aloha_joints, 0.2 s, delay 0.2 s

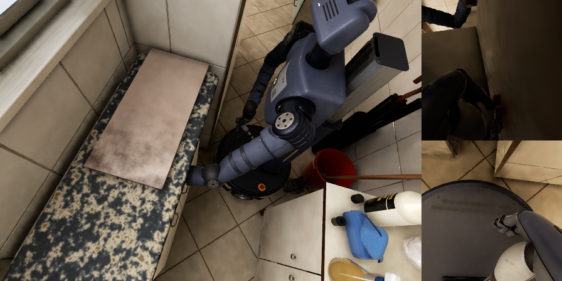R joints 8 33 -83 109 18 -68 111, 124 -31 450, -57 44 -70, 63 -31 -71, 96, tips 15 -12 123, 21 106 124, 4 106 125, -13 107 122, -28 104 102. L joints 38 29 -14 54 -84 98 21, 588 235 679, 52 -64 -56, 75 66 -5, 2, tips 14 -31 124, 16 -54 126, 6 -44 66, -9 -40 59, -21 -40 53. Torso joints 531. Camera 295 610 1585, 2 -43 -90, -96 -26 10
[0.657, 0.500, -0.243, 0.951, -1.466, 1.703, 0.375, 0.02, 0.014, -0.031, 0.124, 0.016, -0.054, 0.126, 0.006, -0.044, 0.066, -0.009, -0.040, 0.059, -0.021, -0.040, 0.053, 0.138, 0.582, -1.446, 1.903, 0.320, -1.195, 1.932, 1.00, 0.015, -0.012, 0.123, 0.021, 0.106, 0.124, 0.004, 0.106, 0.125, -0.013, 0.107, 0.122, -0.028, 0.104, 0.102, 0.531]

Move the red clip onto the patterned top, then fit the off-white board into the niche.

[0.495, 0.580, -0.177, 1.205, -1.405, 1.672, 0.487, 0.00, 0.015, -0.039, 0.123, 0.017, -0.043, 0.123, 0.006, -0.045, 0.063, -0.010, -0.042, 0.057, -0.021, -0.041, 0.051, 0.138, 0.582, -1.446, 1.903, 0.318, -1.196, 1.933, 1.00, 0.015, -0.012, 0.123, 0.021, 0.106, 0.124, 0.004, 0.106, 0.125, -0.013, 0.107, 0.122, -0.028, 0.104, 0.102, 0.531]
